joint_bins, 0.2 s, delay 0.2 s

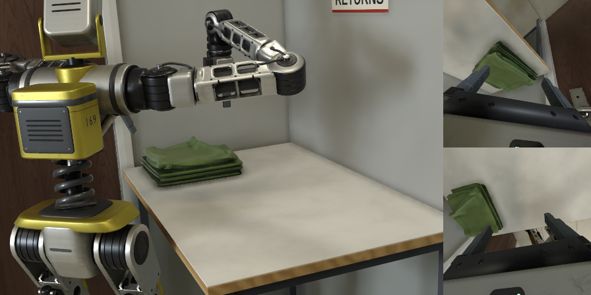R joints 96 78 -63 131 -69 106 -66, 306 -282 1122, 11 8 -99, -84 -53 -14, 110. L joints 98 41 -94 139 -111 78 -98, 349 71 1019, 40 -21 -89, 35 93 -6, 110. Torso joints 436. Base. Camera -1214 -782 1389, 92 31 -25, 30 -95 -7

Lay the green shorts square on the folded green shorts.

139 130 114 129 128 124 126 255 127 132 124 131 122 124 116 255 129 128 128 128
